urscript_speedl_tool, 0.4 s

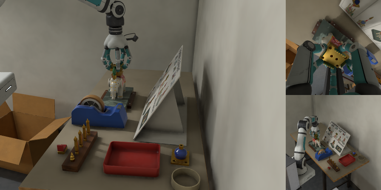R -115 376 1153, 1 100 1, -42 1 -91, 64, tips 0 -40 147, 33 -11 146, 25 34 146, -22 31 146, -36 -12 146. Camera 547, 1 41 91, 100 -1 0

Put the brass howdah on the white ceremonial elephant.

speedl(in_tool([0.000, -0.001, 0.023, 0.00, 0.00, 0.00]), a=5)
rq_move(176)
set_thumb([0.000, 0.000, 0.000])
set_index([0.000, 0.000, 0.000])
set_middle([0.000, 0.000, 0.000])
set_ring([0.000, 0.000, 0.000])
set_little([0.000, 0.000, 0.000])
